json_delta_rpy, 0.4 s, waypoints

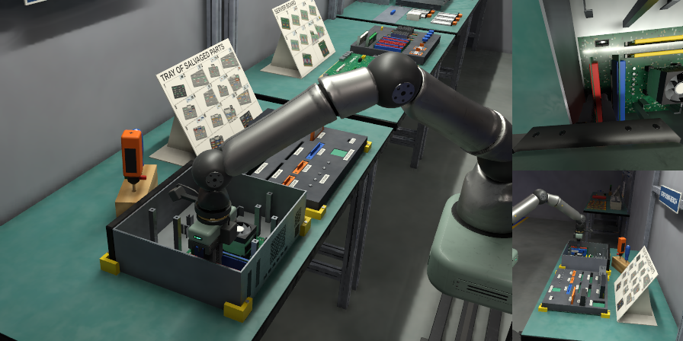R 530 418 68, 0 0 -100, -2 -100 0, 12. Base. Camera 92 1221 800, 35 -80 -49, -91 -42 3

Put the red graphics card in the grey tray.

{"arm": {"position": {"x": 1.7, "y": -5.5, "z": 50.7}, "rotation": {"roll": 0.0, "pitch": -0.1, "yaw": -0.3}, "grip": 0.00}}
